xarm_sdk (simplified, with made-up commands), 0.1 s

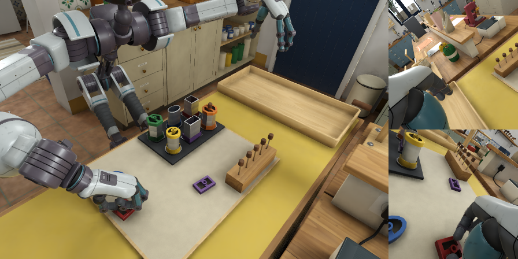R 793 -382 22, 3 3 -100, 53 84 4, 15, tips 24 32 133, 26 80 135, 9 54 92. L 674 323 295, 0 0 -100, -100 4 0, 119, tips 21 14 152, 30 -130 154, 6 -130 154. Camera 1202 -523 651, -56 52 -64, 66 75 4
right.set_servo_cartesian([793.4, -382.1, 22.2, 177.7, 0.4, 147.6])
right.set_gripper_position(109)
right.move_thumb(24.2, 31.5, 133.3)
right.move_index(25.9, 80.1, 135.3)
right.move_middle(8.7, 54.2, 92.4)
left.set_servo_cartesian([673.8, 322.8, 295.1, -179.9, 0.1, -92.4])
left.set_gripper_position(850)
left.move_thumb(21.5, 13.6, 151.9)
left.move_index(29.9, -129.6, 153.6)
left.move_middle(5.8, -130.1, 154.5)

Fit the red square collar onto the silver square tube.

right.set_servo_cartesian([793.5, -382.1, 22.2, 177.7, 0.4, 147.6])
right.set_gripper_position(74)
right.move_thumb(24.2, 34.5, 133.3)
right.move_index(26.9, 75.1, 135.3)
right.move_middle(8.7, 54.2, 92.6)
left.set_servo_cartesian([673.8, 322.9, 295.1, -179.9, 0.1, -92.4])
